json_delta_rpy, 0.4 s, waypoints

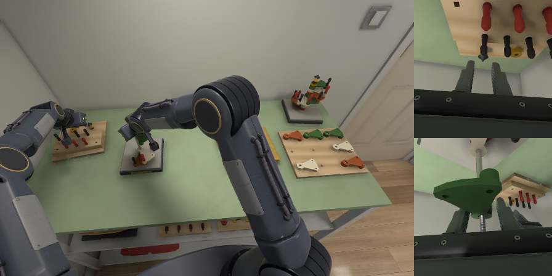R 626 118 161, 56 36 -75, -54 84 0, 42. L 781 343 106, 59 -3 -81, 5 100 0, 26. Base. Head -15 49. Camera 49 -20 728, 63 -17 -76, -27 -96 0

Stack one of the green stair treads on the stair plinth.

{"right": {"position": {"x": -6.1, "y": -7.4, "z": 16.8}, "rotation": {"roll": 1.5, "pitch": -2.4, "yaw": -15.2}}, "left": {"position": {"x": 0.0, "y": 0.3, "z": -0.2}}, "base": {"forward": 0.1, "left": 0.0, "turn_left": 0.0}}
